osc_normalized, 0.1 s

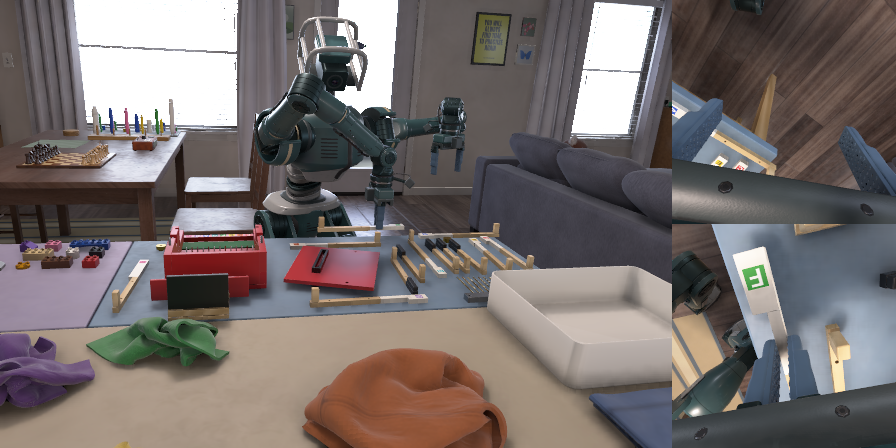R 362 -40 51, 0 0 -100, 90 -43 0, 10. L 311 301 180, 1 0 -100, 0 100 0, 110. Base. Camera 1450 -1042 507, -76 58 -30, 60 80 4

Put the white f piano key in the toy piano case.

[-0.021, -0.105, 0.100, 0.006, 0.002, 0.093, 1.00, 0.000, 0.000, 0.000, 0.000, 0.000, 0.000, -1.00, 0.000, 0.000, 0.000]
